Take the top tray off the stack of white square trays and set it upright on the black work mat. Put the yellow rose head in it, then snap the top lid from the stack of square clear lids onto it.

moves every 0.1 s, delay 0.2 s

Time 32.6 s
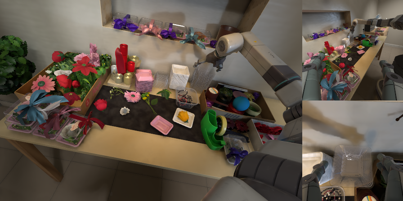C545 R596603430510582556599494490119t500431646i512567647m488567647e623563308 L411558305582530550548514413126t500575645i512426647m488426647e387604207

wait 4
R499497498
hold
hold
hold
Rt500507500i500495500m500495500
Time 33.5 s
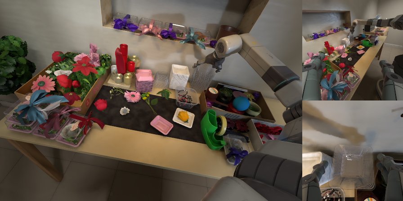C545 R596604430510582556599494490119t500431646i512567647m488567647e623563309 L411558305582530550548514413126t500575645i512426647m488426647e387604207

Rt500512500i500489500m500489500
Rt500512500i500489500m500489500
Rt500508500i500489500m500489500
Rt500503500i500496500m500501500
Rt500492500i500496500
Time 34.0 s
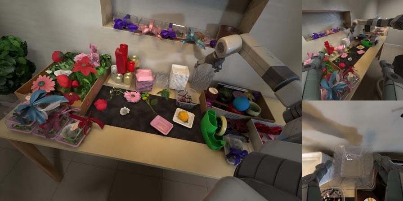C545 R596604430510582556599494490098t500442646i512557647m488558647e623563309 L411558305582530550548514413126t500575645i512426647m488426647e387604207

Rt500497500i500501500m500498500
Rt500499500i500498500m500494500
Rt500504500i500498500
Ri500497500m500495500
Rt500503500i500497500m500495500
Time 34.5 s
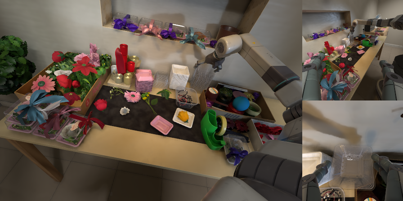C545 R596604430510582556599494490099t500439646i512553647m488557647e623563309 L411558305582530550548514413126t500575645i512426647m488426647e387604207

Rt500503500
Ri500498500
R500491498t500503500 Lt500495500i500505500m500505500
R500480498
R499470497 L505500500t500495500i500505500m500505500
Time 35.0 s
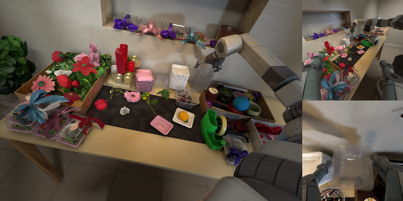C545 R596604430510582556599494490094t500441645i512549647m488555646e623563309 L411558305582530550548514413126t500575645i512426647m488426647e387604207

R499467494 L514503504500500498500t500496500i500504500m500504500
R497472483 L527508510500500497500t500496500i500504500m500504500
R493483465t500504501i500498500m500494501e509514484 L539512515500501496500
R487492453500499500500 L547515518500501495500t500498501i500502501m500502501
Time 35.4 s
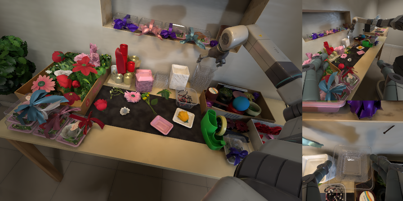C545 R596593429510582557599494491093t500441645i512549647m488554646e623563309 L415559307582528550548513413118t500568646i512433647m488433647e388605207

R479494449500496500500 L550516519500501494500t500488503i500510502m500510502
R470494452499493500500 L551517520500500494500t500499500i500501500m500501500
R463493457499490500500 L550516520500500495500t500492501i500507501m500507501
R459494462499488500500 L550516520500500495500t500505498i500495499m500495499
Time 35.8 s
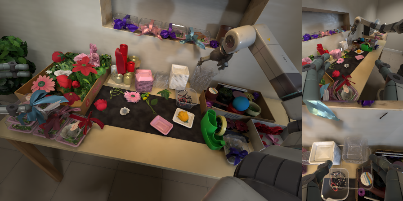C545 R589590411508582557600495494092t500442646i512548647m488553647e627571300 L434566315585523548547509412105t500561648i512439648m488439648e395611211

R457494462499488500500 L551517521500501495500i500496499m500496499
R458494463499488500500 L550516520500501495500
R458494463499488500500e501498499 L550516520500500494500
R459494463499488500500e501495501 L550516519500500494500
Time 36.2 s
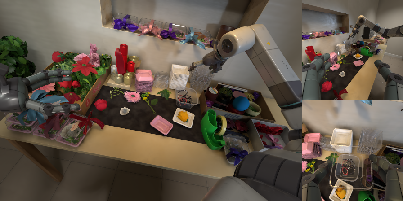C545 R572588395499582557599494510091t500442646i512547647m488553647e628576296 L455573324587517547547506412110t500564646i512437647m488437647e405617215

R458493463499488500500 L550515519501500495500t500501500
R458494462499487500500 L551517520500500495500
R458493463499487500500 L551516521500500494500
R459494464498488500500 L549516520500501495500
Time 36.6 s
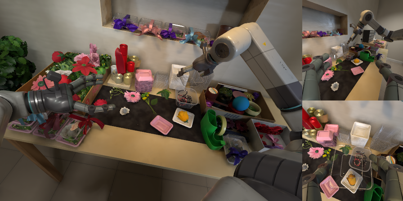C545 R554586381490583555596494527091t500442646i512547647m488553647e628575295 L476580332588510547547502412112t500565646i512436647m488436647e416621220

R458493463499488500500 L549516519500501495500
R460493464499488500500 L545514517500500495500
R465494468499490500500 L534510512500500496500
R472495474499492500500 L523506508
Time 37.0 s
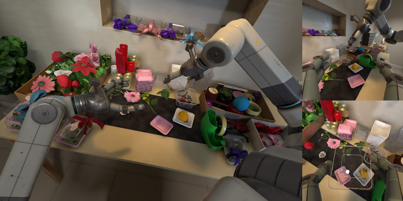C545 R537584366481583552590494543091t500442646i512547647m488553647e627572300 L496587341589503545545498411113t500566646i512436647m488436647e429623226

R481497482500494500500 L513503504500500499500
R490497490500497501500 L506501502
R494497494500498501500 L505500500500500499500
R496498496 L504500500
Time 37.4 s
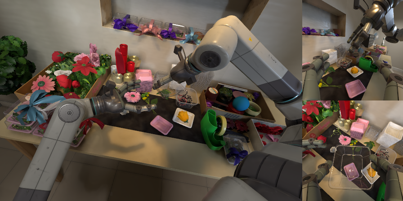C545 R527583357476584549585494552091t500442646i512547647m488553647e625567305 L505590344589500545545497411113t500566646i512436647m488436647e436623229

hold
L500498499
hold
hold
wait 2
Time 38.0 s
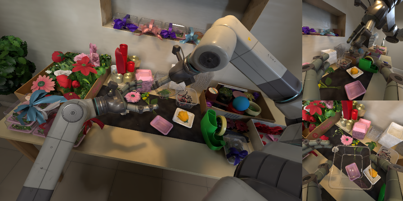C545 R525583356475584549585494553091t500442646i512547647m488553647e625567305 L506590345589500545545496411113t500566646i512436647m488436647e437623229

L499497497
hold
hold
hold
L509499504t500496500i500503500m500503500
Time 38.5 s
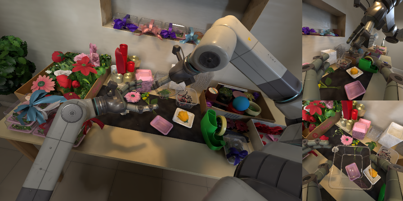C545 R525583356475584549585494553091t500442646i512547647m488553647e625567305 L506590345589500545545496411113t500566646i512436647m488436647e437623229

L518499510t500494501i500503501m500503501
R501499499 L525499514501500499500t500481502i500513502m500513502
L525500515t500499500i500499500m500499500e506488517
L524499512t500489501i500509501m500509501e501487517
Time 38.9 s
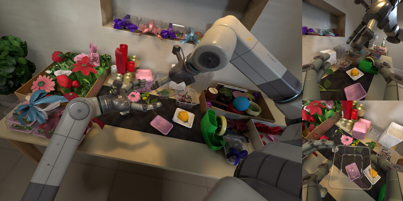C545 R526583356475584549585494553090t500442646i512547647m488553647e625567305 L511590348589500545545496411106t500561646i512438647m488438647e439622231

L519498510t500508498i500496498m500496498e498486515
L516498507t500496500i500505500m500505500e500489512
L513498505t500508498i500495498m500495498e499491510
L508499502e500494507
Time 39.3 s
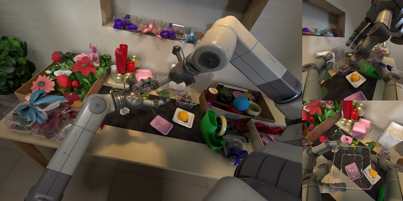C545 R526583356475584549585494553090t500442646i512547647m488553647e625567305 L520591353589499545545496411095t500556647i512443648m488443648e440618237

Li500496499m500496499
hold
hold
Lt500494500i500503500m500503500
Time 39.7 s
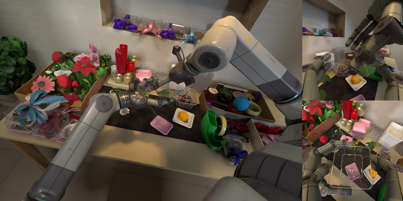C545 R526583356475584549585494553090t500442646i512547647m488553647e625567305 L523591354589499545545496411104t500561645i512440647m488440647e440615239

Lt500488500i500509500m500509500
Lt500487500i500512500m500512500
Li500512500m500512500
Li500512500m500512500
Lt500509500i500499500m500512500
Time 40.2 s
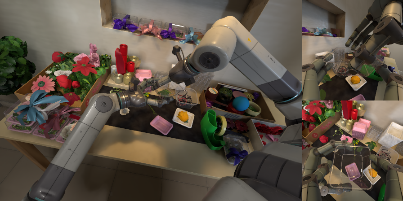C545 R526583356475584549585494553090t500442646i512547647m488553647e625567305 L523591354589499545545496411087t500551645i512447646m488447646e440615239

Lt500505500i500502500m500500501
Lm500497500
Lt500495500i500507500m500501500
hold
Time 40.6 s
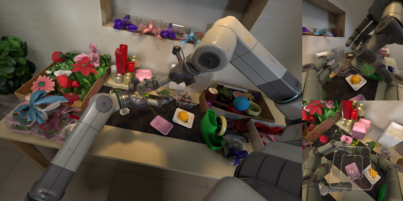C545 R526583356475584549585494553091t500442646i512547647m488553647e625567305 L522591354589499545545496411084t500555646i512450646m488458647e440615239

Li500507500
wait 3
Rt500502500m500498500
Rt500499500m500500501
Ri500501500m500501500
Rt500498500i500502500m500502500
Rt500498500i500503500m500502500
Rt500498500i500504500m500502500
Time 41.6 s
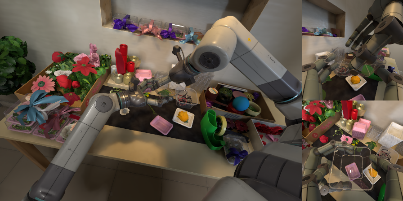C545 R526583356475584549585494553093t500441646i512548647m488554647e625567305 L523591354589499545545496411079t500551645i512452646m488458647e440615239

Rt500493500i500513500m500508500
Ri500513500m500508500 Lt500498500
Rt500497500m500506500
Rt500501500 Lt500496500i500505500m500502500
hold
